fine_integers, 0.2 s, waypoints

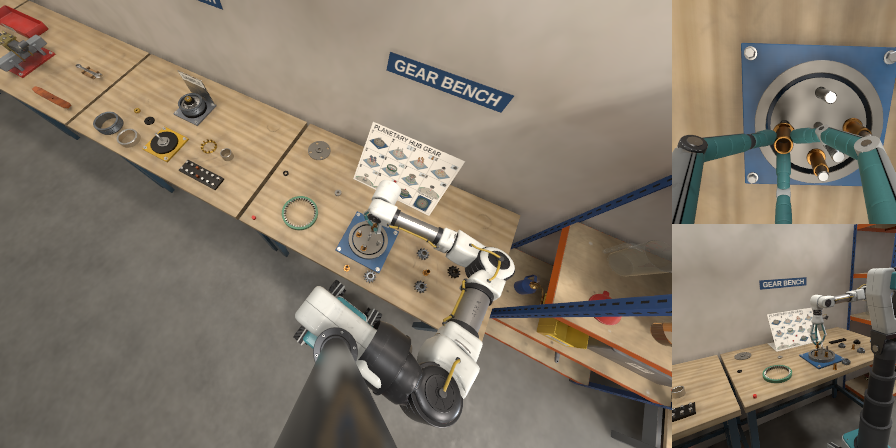R 434 133 96, 0 0 -100, -94 34 0, 15, tips 0 -15 199, 13 6 199, -10 5 199. Base. Camera 23 30 1124, 29 22 -93, 60 -80 0
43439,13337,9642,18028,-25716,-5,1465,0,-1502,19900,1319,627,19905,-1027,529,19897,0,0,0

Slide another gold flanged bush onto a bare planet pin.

43390,13335,7953,18028,-25716,-114,37,100,-368,19569,-280,-354,19209,318,-181,19329,0,-3,0
